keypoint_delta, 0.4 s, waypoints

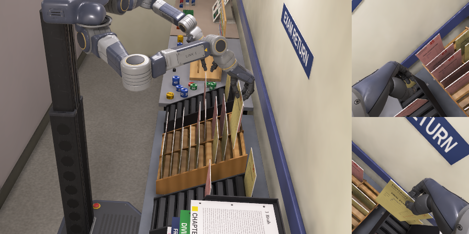R 257 758 1378, 0 100 1, 99 0 13, 0, tips 15 40 124, 21 54 126, 4 53 124, -12 49 122, -28 50 110. L 183 885 1865, 0 100 -1, -99 1 17, 14, tips 16 -32 125, 22 -62 126, 4 -61 125, -12 -62 122, -28 -64 109. Base. Camera 2014, 2 53 85, 100 -3 0

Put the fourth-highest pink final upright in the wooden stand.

R546559587501500520501499520t500509497i500493497m500500500r500499500l500500500 L508552613503500501494500503t500500500i500499500m500500500r500500500l500500500 B500500500
